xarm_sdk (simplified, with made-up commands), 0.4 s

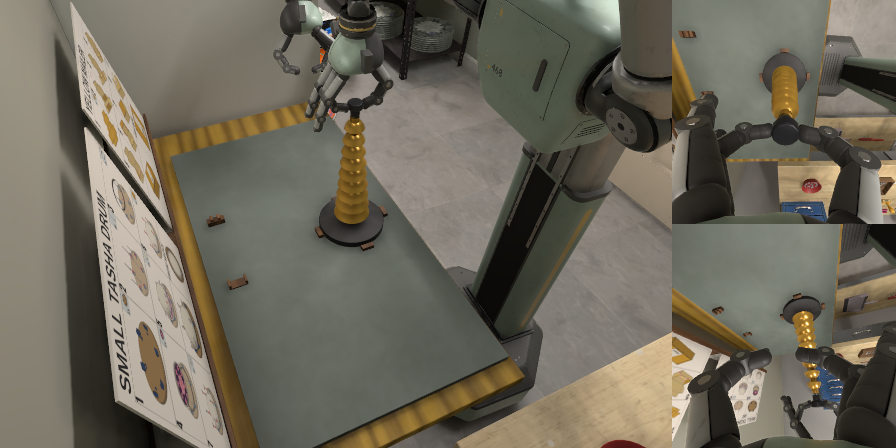R 476 -267 1157, 10 52 -85, -98 19 1, 24, tips 0 -22 129, 23 102 129, 0 20 130, -23 102 129. L 454 -34 1205, 0 0 -100, -100 2 0, 23, tips 0 23 129, 23 -80 145, 0 -18 130, -23 -78 145. Base. Camera 731 629 1680, -23 -63 -74, -94 34 0
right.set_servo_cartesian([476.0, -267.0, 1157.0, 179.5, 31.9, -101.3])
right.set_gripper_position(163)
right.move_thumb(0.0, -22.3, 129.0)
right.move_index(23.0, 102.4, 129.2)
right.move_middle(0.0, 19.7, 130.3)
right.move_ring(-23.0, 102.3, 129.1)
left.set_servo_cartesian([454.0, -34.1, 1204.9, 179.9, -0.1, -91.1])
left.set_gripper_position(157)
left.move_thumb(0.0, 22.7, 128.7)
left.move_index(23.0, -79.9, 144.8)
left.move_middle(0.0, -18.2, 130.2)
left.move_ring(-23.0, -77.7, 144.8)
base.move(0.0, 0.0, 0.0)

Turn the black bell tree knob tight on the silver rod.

right.set_servo_cartesian([476.4, -266.9, 1156.7, 179.5, 31.9, -101.3])
right.set_gripper_position(167)
right.move_thumb(0.0, -22.3, 129.1)
right.move_index(23.0, 102.8, 129.0)
right.move_middle(0.0, 19.8, 130.3)
right.move_ring(-23.0, 102.4, 129.0)
left.set_servo_cartesian([454.9, -34.1, 1205.0, 180.3, -0.1, -94.8])
left.set_gripper_position(194)
left.move_thumb(0.0, 26.4, 128.9)
left.move_index(23.0, -79.8, 144.9)
left.move_middle(0.0, -21.5, 130.8)
left.move_ring(-23.0, -77.8, 144.8)
base.move(0.1, 0.1, 0.0)
